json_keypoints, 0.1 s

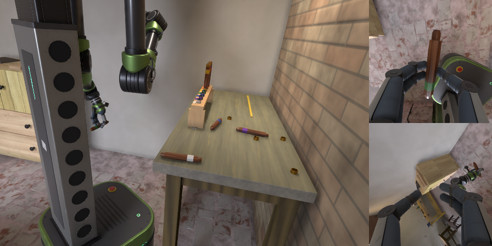R 340 187 1131, 4 84 -54, -22 -52 -83, 36, tips 0 -27 146, 12 26 147, -12 26 146. L 210 359 584, 3 11 -99, 30 -95 -10, 15, tips 0 18 145, 12 -14 145, -12 -14 145. Base. Camera -363 -863 1181, 68 61 -39, 69 -72 8
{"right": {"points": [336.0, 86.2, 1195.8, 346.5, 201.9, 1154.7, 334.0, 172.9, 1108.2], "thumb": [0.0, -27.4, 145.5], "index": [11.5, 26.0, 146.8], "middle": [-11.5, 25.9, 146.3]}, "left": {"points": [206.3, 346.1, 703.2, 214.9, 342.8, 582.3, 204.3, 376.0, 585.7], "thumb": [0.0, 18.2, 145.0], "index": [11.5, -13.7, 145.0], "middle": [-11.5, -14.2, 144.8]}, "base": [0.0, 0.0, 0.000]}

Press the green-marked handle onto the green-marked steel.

{"right": {"points": [335.9, 85.9, 1196.1, 346.3, 201.6, 1154.9, 333.9, 172.7, 1108.7], "thumb": [0.0, -27.1, 145.5], "index": [11.5, 26.1, 146.0], "middle": [-11.5, 26.6, 146.8]}, "left": {"points": [234.7, 332.2, 716.3, 246.3, 343.0, 597.0, 244.2, 362.6, 600.2], "thumb": [0.0, -1.4, 137.0], "index": [11.5, 3.3, 137.0], "middle": [-11.5, 2.3, 137.3]}, "base": [-0.1, 0.1, 0.000]}
